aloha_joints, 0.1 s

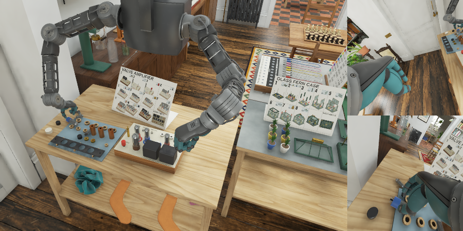R joints 50 65 -103 82 92 -73 -146, 263 -483 893, -1 -16 -99, -97 25 -3, 38, tips 15 20 125, 23 74 126, 6 73 126, -10 40 66. L joints 61 42 -30 61 84 -89 -54, 652 371 1289, 2 -5 -100, -49 87 -5, 4, tips 15 -33 124, 16 -61 125, 7 -43 74, -10 -40 66. Torso joints 597. Base. Camera 1247 519 1936, -74 -24 -63, -33 94 3
[1.071, 0.731, -0.519, 1.058, 1.466, -1.550, -0.949, 0.05, 0.015, -0.033, 0.124, 0.016, -0.061, 0.125, 0.007, -0.043, 0.074, -0.010, -0.040, 0.066, 0.877, 1.142, -1.798, 1.434, 1.603, -1.278, -2.553, 0.40, 0.015, 0.020, 0.125, 0.023, 0.074, 0.126, 0.006, 0.073, 0.126, -0.010, 0.040, 0.066, 0.597, 0.000, 0.000, 0.000]

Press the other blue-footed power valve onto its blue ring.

[1.071, 0.731, -0.520, 1.058, 1.466, -1.550, -0.949, 0.05, 0.015, -0.033, 0.124, 0.015, -0.060, 0.125, 0.007, -0.043, 0.074, -0.010, -0.040, 0.066, 0.833, 1.172, -1.754, 1.349, 1.744, -1.247, -2.782, 0.39, 0.015, 0.020, 0.125, 0.023, 0.073, 0.126, 0.006, 0.073, 0.126, -0.010, 0.040, 0.066, 0.598, 0.000, 0.000, 0.000]
